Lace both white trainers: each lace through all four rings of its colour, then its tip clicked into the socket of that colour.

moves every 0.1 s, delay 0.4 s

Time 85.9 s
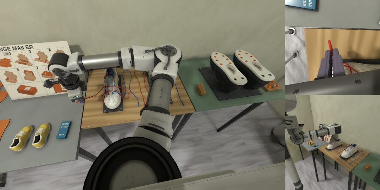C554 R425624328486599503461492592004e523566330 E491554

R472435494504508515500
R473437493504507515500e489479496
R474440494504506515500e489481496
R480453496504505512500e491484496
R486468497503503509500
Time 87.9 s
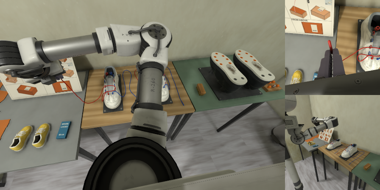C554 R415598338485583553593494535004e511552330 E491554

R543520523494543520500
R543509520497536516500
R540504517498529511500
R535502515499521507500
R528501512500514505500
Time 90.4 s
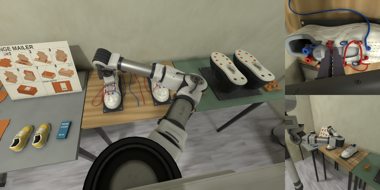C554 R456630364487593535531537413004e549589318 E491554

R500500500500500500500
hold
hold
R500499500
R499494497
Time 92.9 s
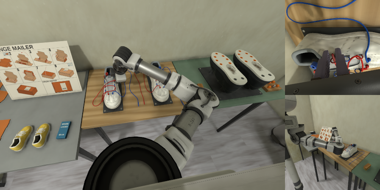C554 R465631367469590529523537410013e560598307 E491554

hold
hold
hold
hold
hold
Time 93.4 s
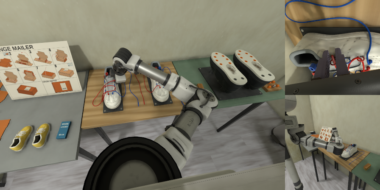C554 R464632367469590529523537410008e559599308 E491554

R509498501501506492500
R520496501501512485500
R528498494497515485500
R533503486492515489500
R533510474488513494500
R529516465487510497500
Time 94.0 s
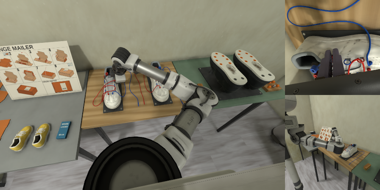C554 R466632367477592531520536409004e559597309 E491554

R521519458489506498500
R514521455491502498500
R511521454491500499500
R510521455491500499500
R510522459491500498500
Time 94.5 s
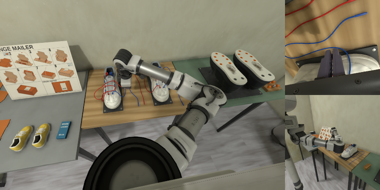C554 R482636355497598518503518402004e563592306 E491554

R510523468492500498500
R507520492
R503515514498500500500
R501513519
R501512513500500500514
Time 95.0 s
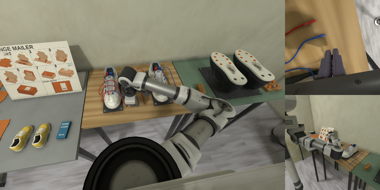C554 R488648332500600503503503400004e570599296 E491554

R500508506
hold
hold
hold
hold
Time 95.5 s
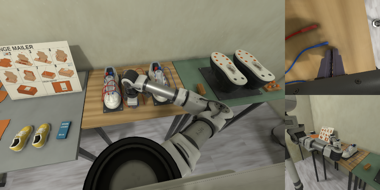C554 R489655336500600499503499400004e569602295 E491554

R499501502
R495497502
R490493501
R483493502
R479496503
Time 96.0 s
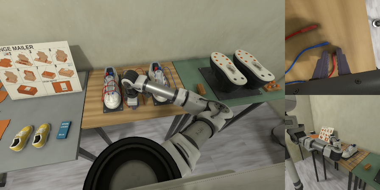C554 R489655336500600499503499400018e569602295 E491554

R485499503
hold
hold
hold
hold
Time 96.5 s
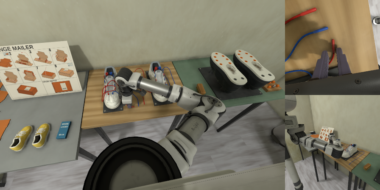C554 R482653337500600499503499400018e565601301 E491554

R501507499501510500500e499510496
R502511498501519500482
R501509499500514500500
R500504500500505500500
hold
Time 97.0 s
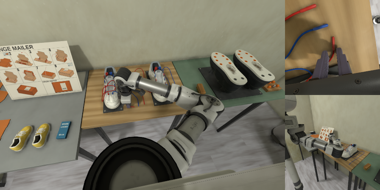C554 R481653338500600500501500400018e564601302 E491554

hold
hold
hold
hold
R504487503
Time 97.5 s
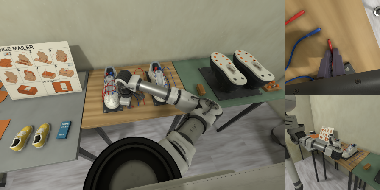C553 R482656337500600500485500401004e564605301 E491554

R508469504501500499500
R512452505502497497500e506464507
R516443508503494493500e509434510
R518439511505491490500e505421509
R518438512506490488500e499432505
R518438512507489487500e496433499
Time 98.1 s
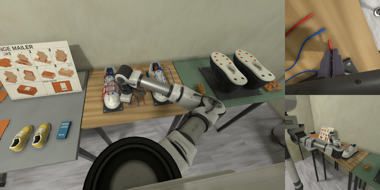C554 R484647338501600501485501401004e565602301 E491554

R519437513508489486500e495418488
R520436514509490486500e492423482
R520436513509491486500e493445482
R520437513510492485500e494460483
R519438513511492485500
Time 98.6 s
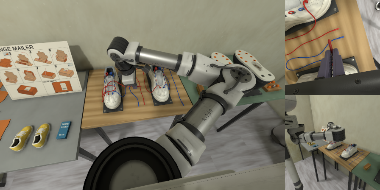C554 R494615344520597514504513401004e566567304 E491554

R516448510509493487500e497477486
R512461508507495490500e500489492
R509476506505497494500e500495495
R505486504504497496500
R499501504502488497500
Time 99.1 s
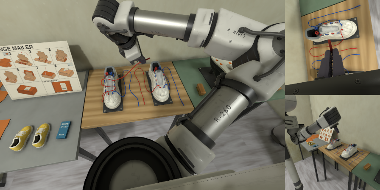C554 R505581351540584535525527407004e563537294 E491554

R492516506500477497500
R485531509497463496500
R481540511495453495500
R479544511494449493500
R478544510493449490500
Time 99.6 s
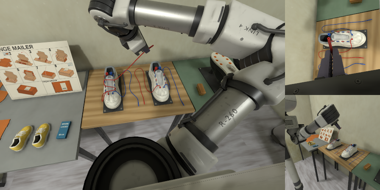C554 R507574354541578547542530414004e564534291 E491554

R477544510491449487500
R477544511490450485500
R478544511490451482500
R478543510491452479500
R476540510493453477500
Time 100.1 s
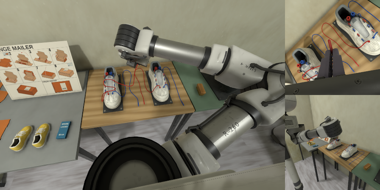C554 R496595359504581559596513475004e575553287 E491554

R472536510495454476500
R464526508498456477500
R457516506500458479500
R456506504502464483500
R458501503502471488500
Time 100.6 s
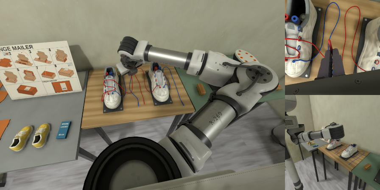C554 R483617365490591541578482560004e570560297 E491554

R463498502501479492500
R470497502501486495500
R482497501501493497500
hold
hold
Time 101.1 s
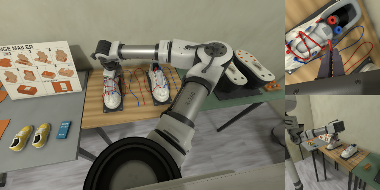C554 R462623367494593537517465592004e551556315 E491554

hold
hold
hold
hold
hold
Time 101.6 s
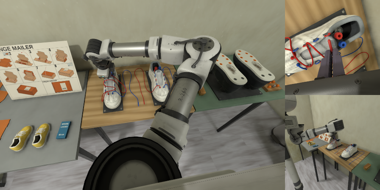C554 R456622368494593537507463593004e544555319 E491554

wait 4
R500506501500501497500
R500510502499502494500
R500511502499503492500
R500508503500503492500
R498504502500501494500
R496501502500499498500
R493501502500496501500
R491501501501494503500
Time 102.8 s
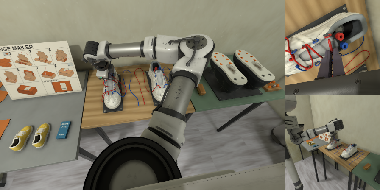C554 R456626368502593536507464593004e540554322 E491554

R489500501501493505500
R490500501500493506500
R492501501500495506500
R496501501500497504510
R499500500500499502506
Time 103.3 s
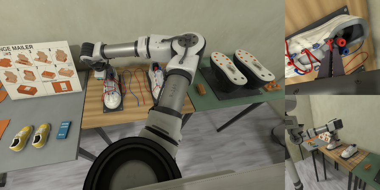C554 R453627369503593537502463593004e536555324 E491554

hold
hold
R500499501
R500494498
R501490496500500500503
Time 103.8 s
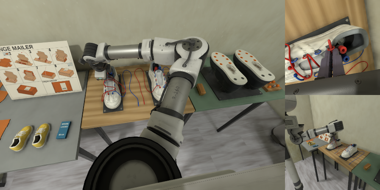C554 R450627370493593537498463593004e539557323 E491554

R499491496
R496495498
R495498499
hold
hold
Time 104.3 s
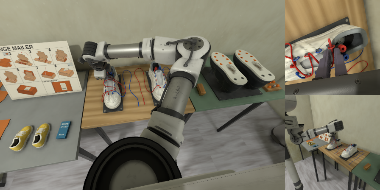C554 R450625369493593537498463593010e539556322 E491554

hold
hold
hold
R489500498501499490500
R480501498502498480500
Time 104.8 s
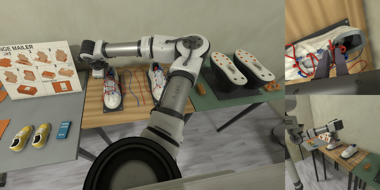C554 R448624368493593537498463593013e538555323 E491554

R481506500502501480500
R491512504502504485500
R499512506501503492500
R501509504
R502505502
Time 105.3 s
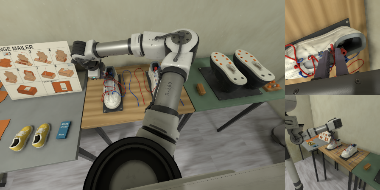C554 R444624368505592538491463592013e527552326 E491554

R501502501500500500487
hold
hold
hold
hold
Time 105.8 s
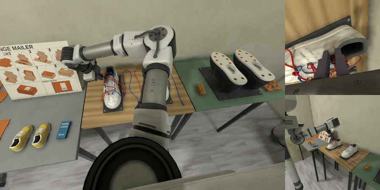C554 R443629370520590539489463592013e516552329 E491554

hold
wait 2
R490497497498494508500
R479492493495489516500
R469477491493486514500
R462463491493484508500
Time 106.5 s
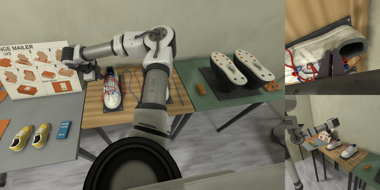C554 R443629370520590539489463592004e516553329 E491554

R457452491493484501500
R456447491494485497500
R456444492494485495500
R457444492494485495500
R461448492495486496500
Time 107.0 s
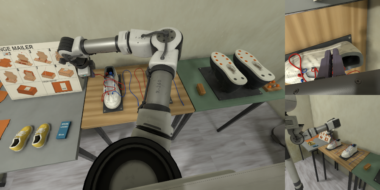C554 R431620367496595532478468592004e520553329 E491554

R466455493496488497500
R476469495497492498500
R487484497498494498500
R498503498499492498500
R506520496499489498500
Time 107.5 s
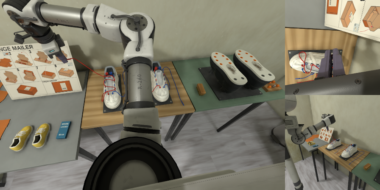C554 R408591363496598520451481585004e497543328 E491554

R513539494498482497500
R517553492497475495500
R520562490496470495500
R521564489496469495500
R522564489496469496500
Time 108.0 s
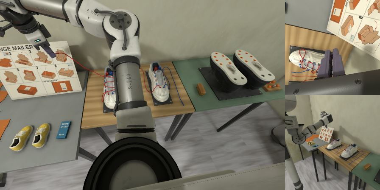C554 R403587361497599516437486576004e490543327 E491554

R521564489496468496500
R521565489495468496500
R521563488495469497500
R520557484496473498500
R518548479497478499500e516528500
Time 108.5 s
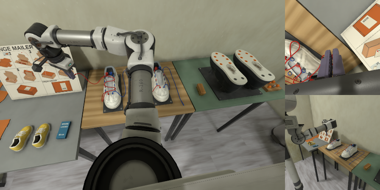C554 R413618355498600509406495534004e502558332 E491554

R514533474498487499500
R510520472499495499500
R507513474500499500500
R505510477500500500514
R503506486
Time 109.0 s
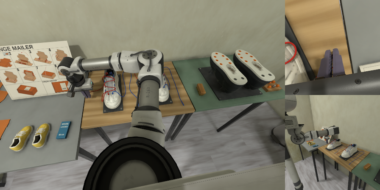C554 R423649347500600501402500483004e511575334 E491554

hold
hold
R499502498498500500500
R498497500492500498500
R498491502484500496500
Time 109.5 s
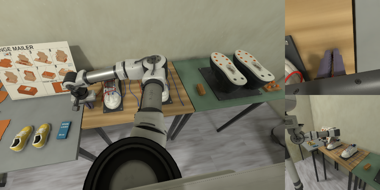C554 R427656335500600501402500478013e515579333 E491554

R498490504478500495500
R499494504474500495500
R498498505471500494500
R498499505470500493500
R498498504473500494500
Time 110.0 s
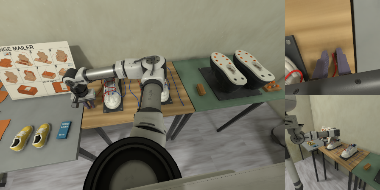C554 R427655335503599489402500478018e514579333 E491554

R499498503478500495500
R500499502487500497500e479505499
R500500501
hold
hold
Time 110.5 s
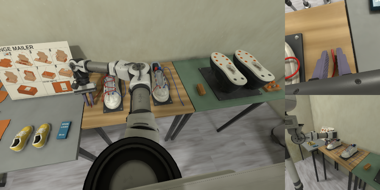C554 R426653337513581442403499478018e499589333 E491554

R500507503501501499497
R500513505
R500511504
R500505502500500500482
R500505502501500500500
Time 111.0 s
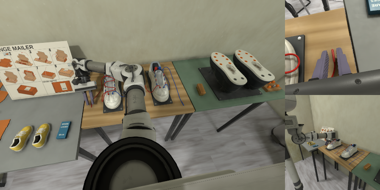C554 R426652338515573433403499478018e494590333 E491554

R503505502
hold
hold
hold
R502491502510501501500
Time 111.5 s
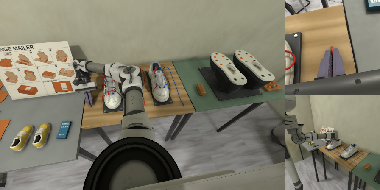C553 R425655339514572433402499478005e492592333 E491554

R503477503520502503500
R503462505527502506500
R504458510530503506500
R507460521531504506500
R511464530532504506500
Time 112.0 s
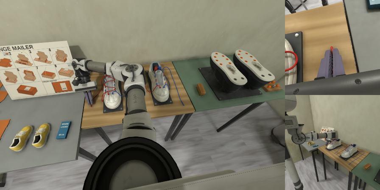C554 R426652339513579440402500479004e494589333 E491554

R513465535532504505500
R514465537532504504500
R514466537533504504500
R516468536533504503500
R521476532531504503500
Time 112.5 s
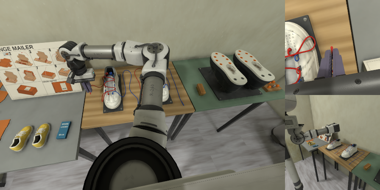C554 R430632350501600492401500485004e514566332 E491554

R526486527530504502500e525493489
R528495522527503501500e528509493
R527501518523503501500e523512495
R519507512516502501500
R510512506509501500500
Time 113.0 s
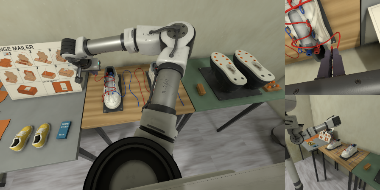C554 R439617368497587549400500493004e527548325 E491554

R503509502
hold
R500500500500500500500
hold
hold
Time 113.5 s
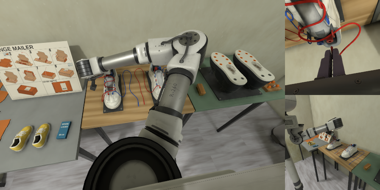C554 R449619375498569573400500497004e536553323 E491554

hold
hold
hold
hold
hold
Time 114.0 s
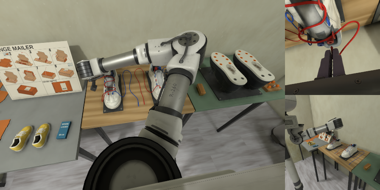C554 R449620375498568573400500497004e536553323 E491554

hold
R500503500499499500500
R501506500498499500500
R501506500
R500505500
R500505500
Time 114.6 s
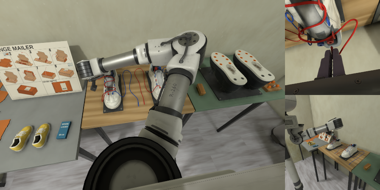C554 R449620375498569573400500497004e536553323 E491554

R500505500
R500503500
hold
hold
R500505500
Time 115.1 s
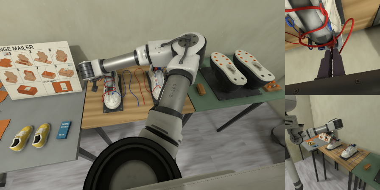C554 R449622375498570572400500496004e536554323 E491554

R500510500
R500510500
R500511500
R500512500
R500511501
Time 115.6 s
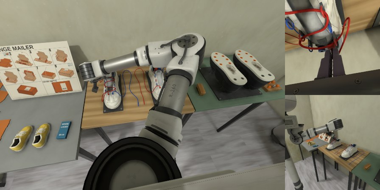C554 R449624375498570572400500496004e536555324 E491554

hold
hold
R500505501
R500501501
R500500501
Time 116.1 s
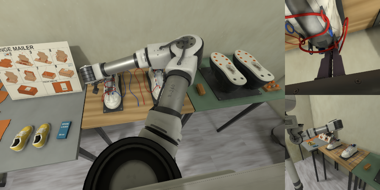C553 R449625375497568573400500497004e536556325 E491554

R500501501499500500510
hold
hold
hold
hold
hold
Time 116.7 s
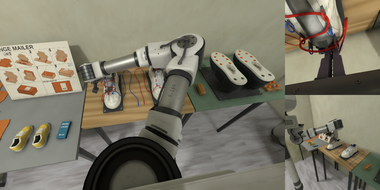C554 R449624375498570572400500497004e536555324 E491554

R500491490
R504481479498500500500
R520478473491500500500
R537482471483500499504e540484472
R550490471477500499500e548491465
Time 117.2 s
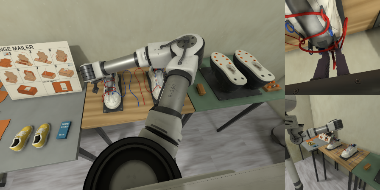C554 R449625374498570572400500497014e536556324 E491554

R556500472473500499507e547498463
R558513473472500499500e543507465
R557526474473500499506
R553537476475500499500
R548543478477500499500
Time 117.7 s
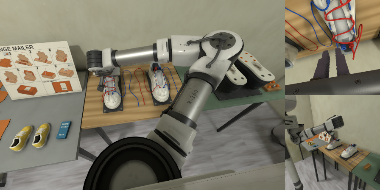C554 R466616360498586551400500496014e551548313 E491554

R538547482482501499500
R528547486487501499500
R516542493493500499500
R506535498
R500520500
